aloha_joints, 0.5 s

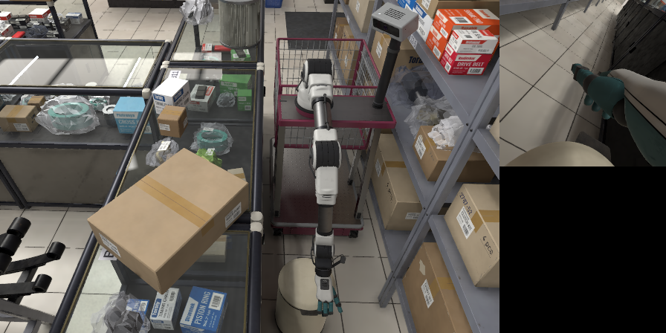R joints 0 98 4 61 6 -20 -8, 986 -66 403, 7 0 -100, 100 0 7, 0, tips 65 96 79, 23 81 105, 5 84 111, -13 78 106. Camera 1683 -345 1822, -73 -2 -69, -3 100 0
[0.004, 1.715, 0.061, 1.057, 0.104, -0.351, -0.148, 0.00, 0.065, 0.096, 0.079, 0.023, 0.081, 0.105, 0.005, 0.084, 0.111, -0.013, 0.078, 0.106]

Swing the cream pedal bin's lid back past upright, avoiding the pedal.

[-0.046, 1.915, 0.045, 0.818, 0.144, -0.313, -0.150, 0.00, 0.065, 0.096, 0.079, 0.023, 0.081, 0.105, 0.005, 0.084, 0.111, -0.013, 0.079, 0.105]
